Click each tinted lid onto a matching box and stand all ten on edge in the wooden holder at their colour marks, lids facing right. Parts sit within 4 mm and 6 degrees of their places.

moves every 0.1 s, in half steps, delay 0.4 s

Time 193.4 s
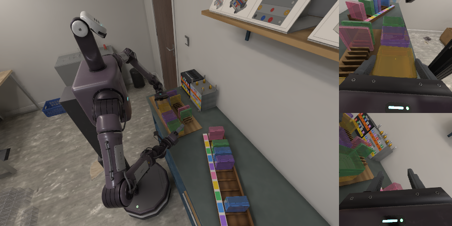C543 R498691417554495584533409473060e441648300 L468713498527541413404500471098e402616541

R465496551487470472500 L550434420498476499500
R472496556488474474500 L558460408500476500500
R484498556490480481500 L556480409500480500500
R496498554491488488500 L549490418498484499500e548508509
R500498542496494494500 L536494436499488497500
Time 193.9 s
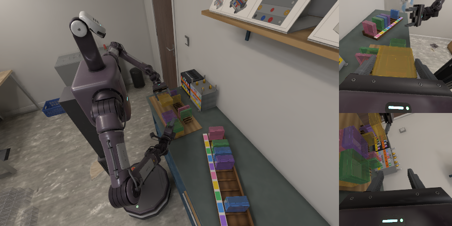C543 R488690428529496596512401492060e449647302 L475689488541541418410500455098e385607541

R500500530 L524496457501494498500
R499500515 L509498476500498500500
hold
hold
hold
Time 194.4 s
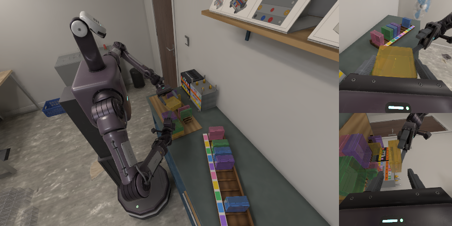C543 R486689442516500599500400500060e455653308 L488684467553541425418500442098e394609542

hold
hold
hold
R499500496
hold
